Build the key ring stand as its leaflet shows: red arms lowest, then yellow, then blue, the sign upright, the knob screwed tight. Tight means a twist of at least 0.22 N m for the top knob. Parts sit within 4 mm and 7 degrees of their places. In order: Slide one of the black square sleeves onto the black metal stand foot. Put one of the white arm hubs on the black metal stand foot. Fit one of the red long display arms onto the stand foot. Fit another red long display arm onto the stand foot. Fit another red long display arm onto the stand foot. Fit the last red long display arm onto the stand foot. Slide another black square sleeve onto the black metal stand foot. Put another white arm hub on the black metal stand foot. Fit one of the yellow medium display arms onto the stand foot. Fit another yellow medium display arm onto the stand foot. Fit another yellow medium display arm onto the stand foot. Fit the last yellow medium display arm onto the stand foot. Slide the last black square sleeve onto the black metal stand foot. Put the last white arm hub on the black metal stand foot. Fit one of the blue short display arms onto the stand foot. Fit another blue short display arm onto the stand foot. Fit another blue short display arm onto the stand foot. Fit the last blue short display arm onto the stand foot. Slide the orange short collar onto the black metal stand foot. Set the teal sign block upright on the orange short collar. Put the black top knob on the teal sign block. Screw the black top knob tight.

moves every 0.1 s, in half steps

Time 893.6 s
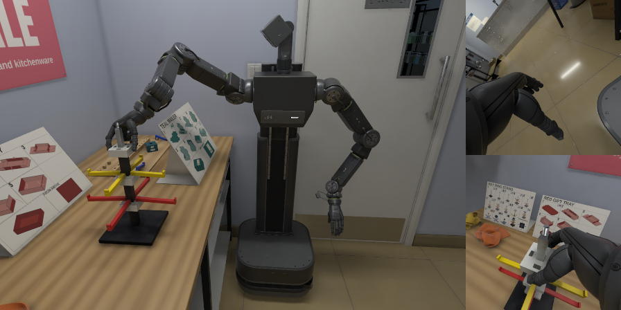C524 R419577438497584447400502508062t513503605i517577605m502577605r492534555l482533550e449522534 L622726534500600500509500600081t513510603i518411604m503410605r489410602l476412586e661618567

Rt500498500i502501500
Rt500498499i502501500
Rm501501500
R500496504i501501500
R500480514t500499500
R500462526
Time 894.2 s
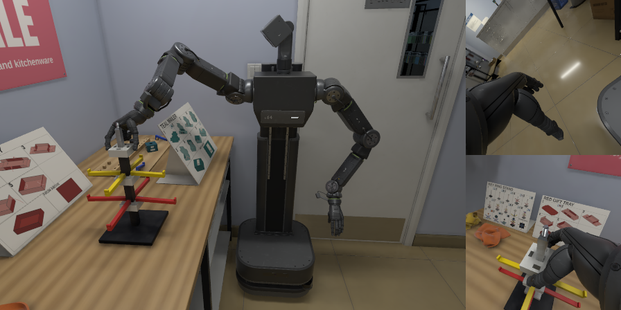C524 R419576439497584446400502508066t512500604i520579605m505579605r492534555l482533550e449522534 L622726534500600500509500600081t513510603i518411604m503410605r489410602l476412586e661618567

R502452532
R502452532
R502466524
hold
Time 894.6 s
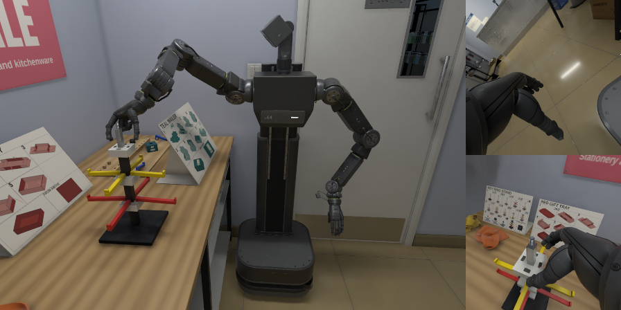C524 R419569443497584446400502508067t512499604i520579605m505579605r492534555l482533550e448519540 L622726534500600500509500600081t513510603i518411604m503410605r489410602l476412586e661618567

hold
hold
hold
R496494514500494502500t500503500i500498500m500497500e484508518
